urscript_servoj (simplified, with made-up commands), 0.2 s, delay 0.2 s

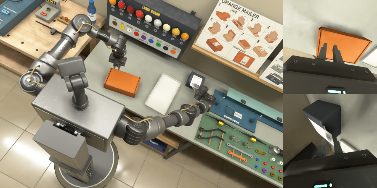R joints 66 44 -102 21 1 52 11, 725 -550 84, 71 47 -52, -60 2 -80, 22. L joints 104 -1 -121 84 -60 17 3, 544 35 142, 0 -1 -100, 13 -99 1, 20. Torso joints 763. Base. Camera -244 -242 1369, 48 3 -88, 38 -91 18
right: servoj([1.1448, 0.7617, -1.7744, 0.3661, 0.0123, 0.9049, 0.1948])
right: rq_move(204)
left: servoj([1.8198, -0.0096, -2.1183, 1.4669, -1.0393, 0.3037, 0.0497])
left: rq_move(208)
set_torso([0.763])
set_base([0.000, 0.000, 0.0000])

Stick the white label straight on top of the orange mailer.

right: servoj([1.1241, 0.6925, -1.7581, 0.2079, 0.0097, 0.9929, 0.1930])
right: rq_move(255)
left: servoj([1.8176, -0.0177, -2.1211, 1.4521, -1.0404, 0.3110, 0.0443])
set_base([0.000, 0.000, 0.0004])
